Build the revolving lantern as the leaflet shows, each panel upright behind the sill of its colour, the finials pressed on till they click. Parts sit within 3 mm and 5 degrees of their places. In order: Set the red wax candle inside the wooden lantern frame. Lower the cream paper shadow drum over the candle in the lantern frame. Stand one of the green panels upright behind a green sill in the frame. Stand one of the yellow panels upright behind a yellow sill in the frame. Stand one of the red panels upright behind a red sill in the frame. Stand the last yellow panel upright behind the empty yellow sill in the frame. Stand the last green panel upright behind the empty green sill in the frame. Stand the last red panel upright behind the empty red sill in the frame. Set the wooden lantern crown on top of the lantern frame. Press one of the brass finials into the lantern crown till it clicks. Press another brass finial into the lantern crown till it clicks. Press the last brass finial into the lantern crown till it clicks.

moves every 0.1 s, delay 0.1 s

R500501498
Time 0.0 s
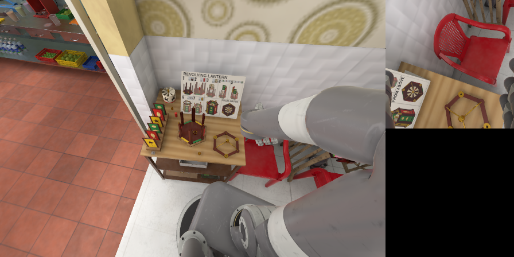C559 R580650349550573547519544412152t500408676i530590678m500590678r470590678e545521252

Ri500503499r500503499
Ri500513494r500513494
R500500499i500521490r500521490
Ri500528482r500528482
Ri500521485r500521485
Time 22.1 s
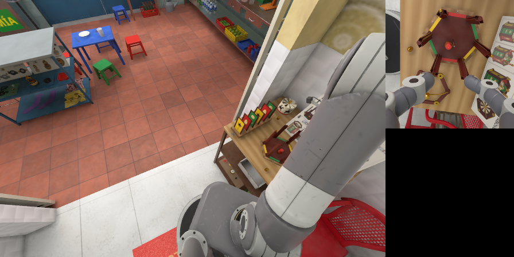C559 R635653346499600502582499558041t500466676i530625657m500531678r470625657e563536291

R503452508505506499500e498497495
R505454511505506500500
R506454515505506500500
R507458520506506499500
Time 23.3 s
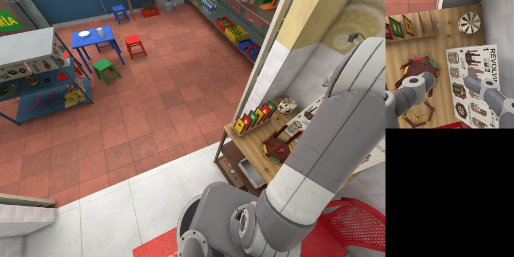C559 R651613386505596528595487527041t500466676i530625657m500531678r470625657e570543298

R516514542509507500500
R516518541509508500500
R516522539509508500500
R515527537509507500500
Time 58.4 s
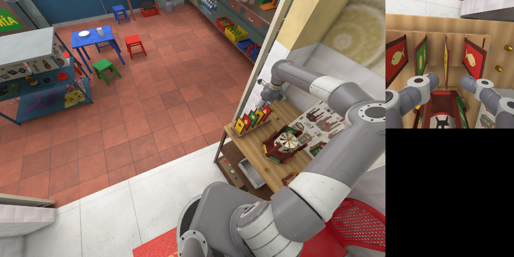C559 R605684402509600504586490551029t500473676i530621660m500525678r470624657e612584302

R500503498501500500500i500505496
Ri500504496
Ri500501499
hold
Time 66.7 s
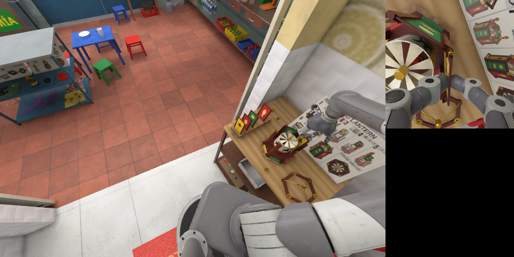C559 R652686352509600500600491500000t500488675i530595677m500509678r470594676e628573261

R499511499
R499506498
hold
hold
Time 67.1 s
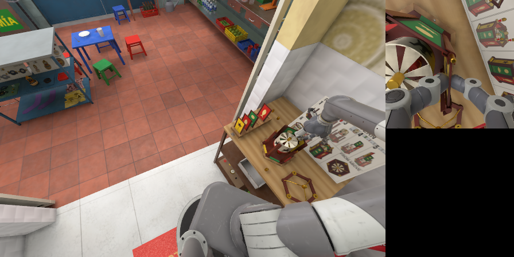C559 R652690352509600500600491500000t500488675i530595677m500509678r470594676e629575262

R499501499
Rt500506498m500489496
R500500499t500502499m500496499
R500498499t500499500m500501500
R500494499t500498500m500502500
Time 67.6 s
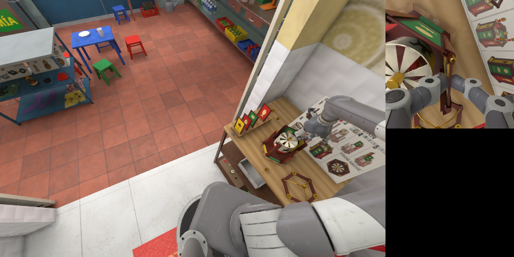C559 R652689352509600500600491500000t500486676i530595677m500510678r470594676e629575262

R499487499t500497500m500503500
R498479501500499500500t500496500m500504500
R496473505500497500500t500487500i500515492m500513500r500514493
R490474515500495500500i500520488m500513500r500517491
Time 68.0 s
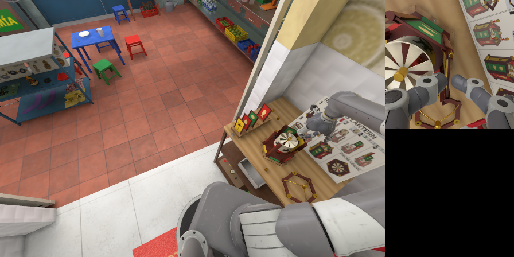C559 R652681353509600501600491502009t500482676i530597676m500514678r470596675e627570261

R483478526500494500500t500491500i500521487r500521488
R478486535499492500500i500516489r500518488
R475492540500490500500i500512491r500514490
R474496541500489500500t500499500r500508493
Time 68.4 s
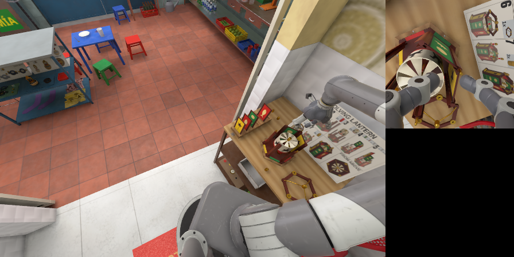C559 R643674367509600501599491515028t500474676i530621661m500525678r470621661e624570271

R475498540500489500500i500504497r500504496
R474500540500489500500r500503497
R474500540501489499500r500505496
R474500540501489499500
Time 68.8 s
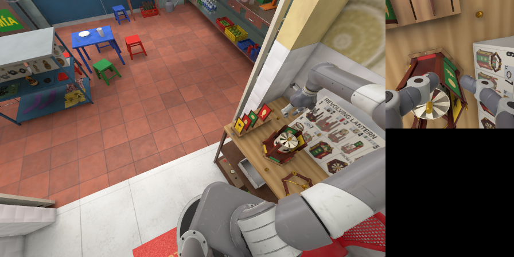C559 R631674388508600503594491533029t500473676i530624657m500525678r470623659e620576286

R475500540501490500500
R475505539501491500500r500501499
R477510537501491499500
R481517529501492499500
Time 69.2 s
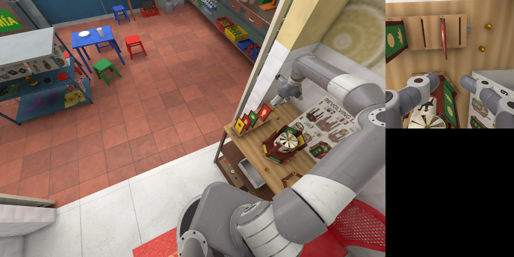C559 R620676406508600504588491547029t500473676i530624657m500525678r470625657e613584301

R487522519501494499500
R493521508
R498516501501499500500
R499508499
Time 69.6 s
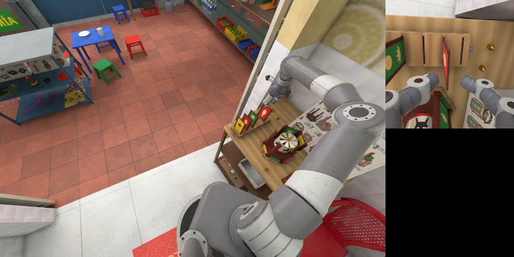C559 R618685410508600504586491550029t500473676i530624657m500525678r470625657e611591307

hold
hold
R499500498
hold
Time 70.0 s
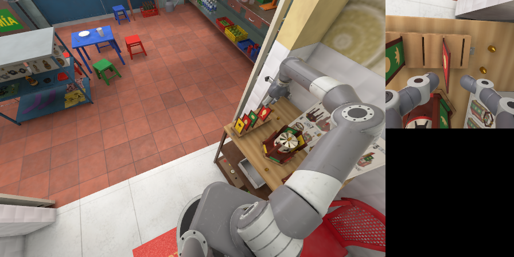C559 R618685410508600504586491550029t500473676i530624657m500525678r470625657e611591307

hold
R500500498
hold
hold
hold
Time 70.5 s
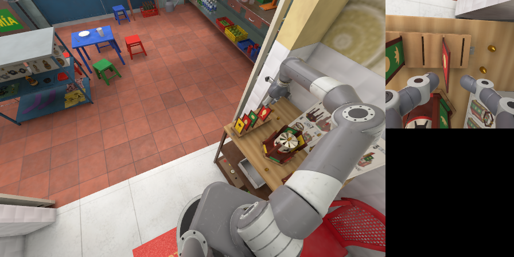C559 R618685409508600504586491550029t500473676i530624657m500525678r470625657e611591307

R499503499t500505500m500495500
R499507499
R499510499m500495500
R499511499t500505500m500494500
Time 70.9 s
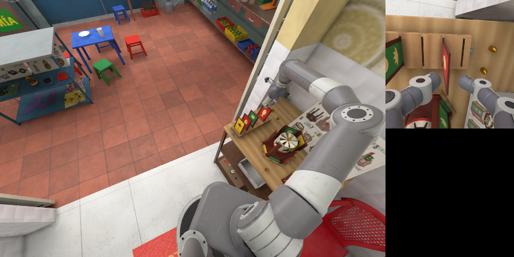C559 R618688410508600504586491550020t500477676i530624657m500520678r470625657e611593307

R499510499t500505500m500495500
R499508498t500505500m500495500
R499506498t500505500m500494500
R499504498t500505500m500494500
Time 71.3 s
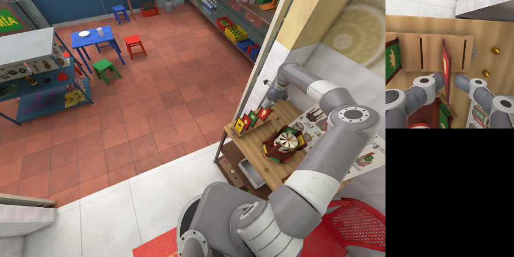C559 R618691409508600504586491550010t500482676i530624657m500515678r470625657e612595308

Rt500505500m500494500
Rt500505500m500494500
R499499499t500505500
Rt500501500m500498499
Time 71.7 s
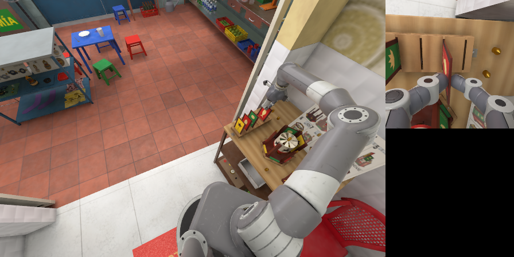C559 R618692410508600504586491550000t500486676i530624657m500510679r470625657e612595308

Rt500503498i500498502m500493496r500498502
R499499499t500507496i500493506m500487493r500494505
R499494499t500509496m500485493r500493506
R499486498i500492506r500492506
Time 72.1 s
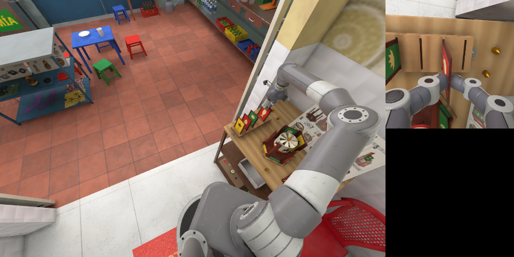C559 R618691410508600504586491550000t500487675i530620661m500508678r470620661e611594308

R499476498500503499500i500492506r500492506
R499467497500506500500i500492506r500492506
R499460494501510500500i500492505r500492505
R501456490501515500500i500492505r500492505
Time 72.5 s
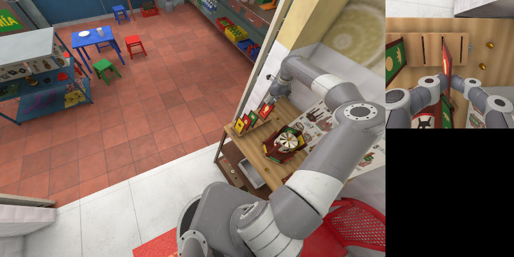C559 R618677408509600504590490542000t500487675i530611668m500508678r470611668e610586305

R503457485501517500500i500492505r500492505e495486499
R504462482500517500500i500492505r500492505
R505468479500517501500i500492504r500492505
R506471477501517501500
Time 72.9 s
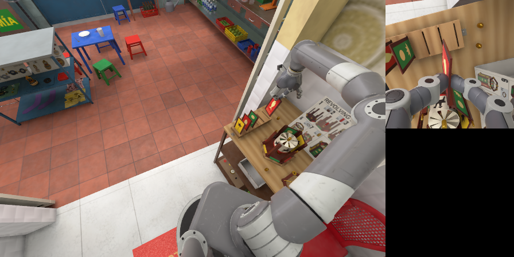C559 R620660401510599503598490517000t500487675i530601674m500508678r470602673e610573298

R506474474501517500500
R507478473500517500500i500496502
R507482472500517500500
R507485470500517500500e506497487
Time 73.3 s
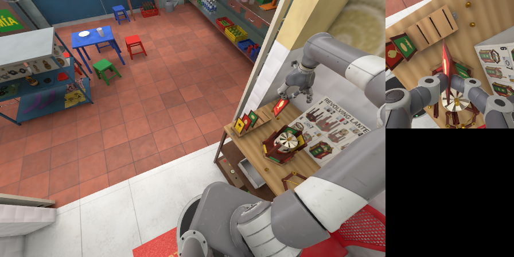C559 R624649389511599502599489487000t500487675i530595676m500508678r470599675e609562288

R508486469501517500500e507498486
R509488468501517500500e502494488
R508489469501517500500e498491489
R507491468501517500500
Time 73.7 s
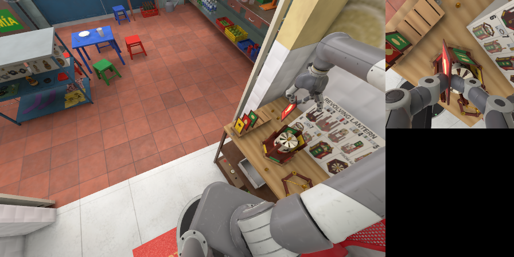C559 R628644375512599501592489462000t500487675i530595677m500508678r470599675e609554276

R508493467501517500500e500493488
R509494466501517500500e506499486
R509495465501517500500e504499486
R509497464501517500500
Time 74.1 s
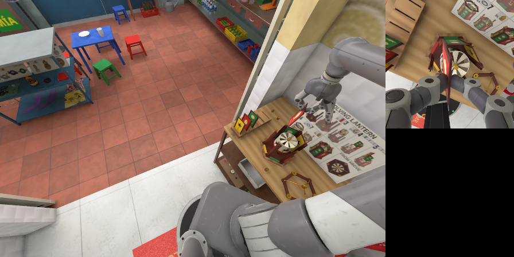C559 R632642362513599500580490441000t500487675i530595677m500508678r470599675e607548264

R509497462501517500500
R510498460500516500500e501497484
R511499458501516499500e505501481
R511502458501516499500
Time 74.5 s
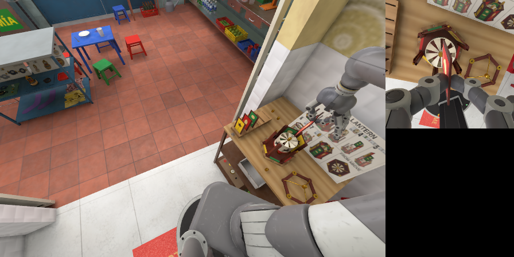C559 R637641345514599499562491422000t500487675i530595677m500508678r470599675e604542250

R508506464501513500500
R505510473501509500500
R504514485500505500500
R501514494
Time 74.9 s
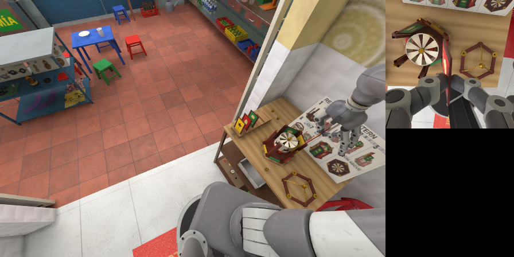C559 R640645334514599498550492414000t500487675i530595677m500508678r470599675e601539244

R499509498
R498503499
hold
hold
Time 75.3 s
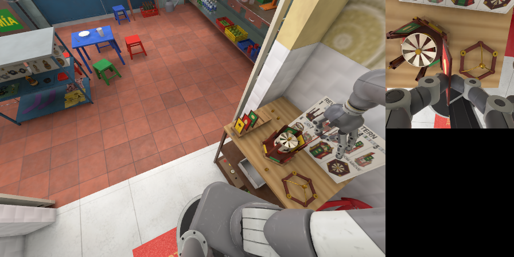C559 R640647334513599498550491414000t500487675i530595677m500508678r470599675e602540245

R499500498
R500501496
R501502495
R501503495
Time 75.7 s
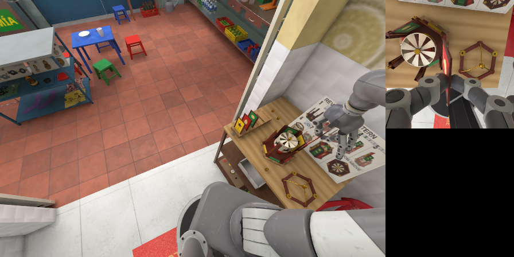C559 R641648333514599498550491414000t500487675i530595677m500508678r470599675e602540244

R500504496
R499505498
R499505499
R499506499
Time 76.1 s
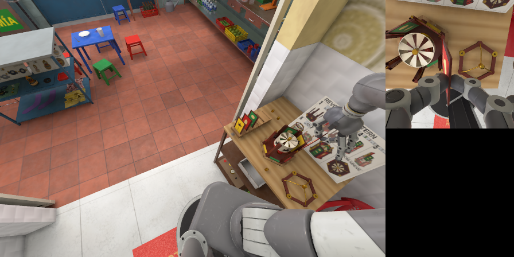C559 R641650333513599498550491414000t500487675i530595677m500508678r470599675e603541244

R498506498
R497505497
R497504497
R497503497
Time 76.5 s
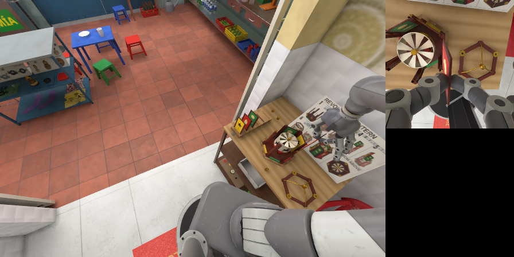C559 R640653332513599498550491414000t500487675i530595677m500508678r470599675e604541244

R498504498
R499505499
R499505499
R499504499
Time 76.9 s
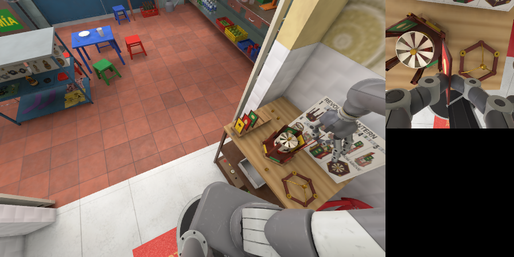C559 R640655332513599498550491414000t500487675i530595677m500508678r470599675e604542244

hold
hold
hold
R500503500499501501500
R502507502498501502500
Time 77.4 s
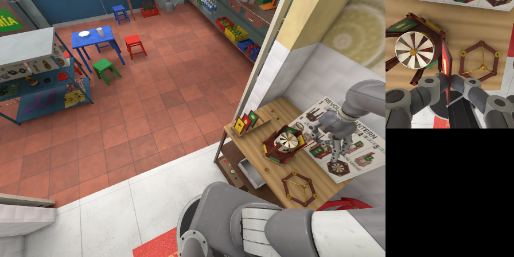C559 R641655332513599497550491414000t500487675i530595677m500508678r470599675e606543246

R504511504497500503500
R505513504497500504500
R505513504497501503500t500509496m500487495
R504514504497501503500
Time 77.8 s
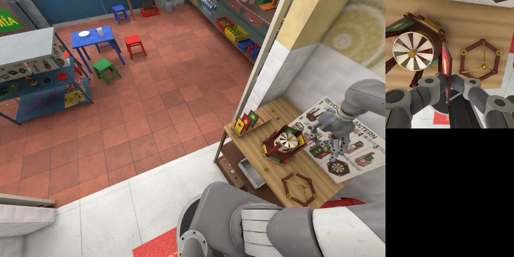C559 R642660334508599493550490414000t500487675i530595677m500508678r470599675e611548251

R501518502
R499523499e518521515
R498528498
R499532498
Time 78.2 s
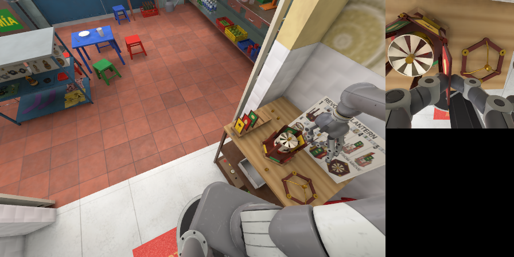C559 R643671335506599490549489414000t500487675i530595677m500508678r470599675e617555254

R499533500
R499531500
R499527498500500499500
R499523498
